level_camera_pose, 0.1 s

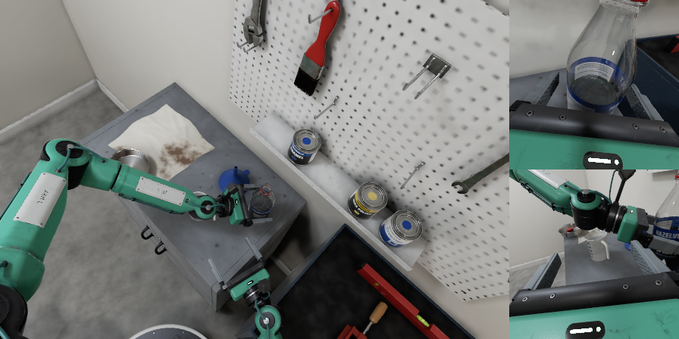R 30 939 224, -53 9 85, 85 0 53, 110. L 133 979 392, 91 34 23, 24 0 -97, 105. Camera 1090, 9 88 46, 99 -11 0
R508735306447509585585500553110 L533745348591534523524500403105

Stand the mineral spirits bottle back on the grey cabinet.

R508735306447509585585499553110
